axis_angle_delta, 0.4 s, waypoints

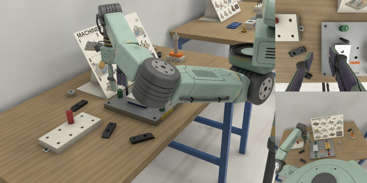R 662 11 131, -1 -1 -100, -29 -96 1, 39. Base. Camera 241 872 581, 33 -83 -45, -94 -35 -6

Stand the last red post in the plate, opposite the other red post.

position: 12.0 11.1 -1.3; rotation: 0.56 -0.83 0.00 0.7
base: 0.0 0.0 0.0
